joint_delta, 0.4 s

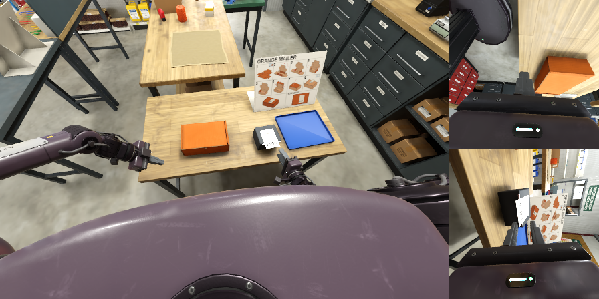R joints 7 67 -91 101 68 -12 148, 382 -324 111, 95 5 -32, 32 1 95, 26. L joints 86 68 -121 103 -39 19 33, 407 234 145, -1 -53 -85, 100 -3 0, 0. Torso joints 873. Base. Head -9 63. Camera 116 -10 764, 45 -7 -89, -15 -99 0

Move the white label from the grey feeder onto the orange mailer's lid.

R503393525353520542530500 L500500500500500500500501 B500500500
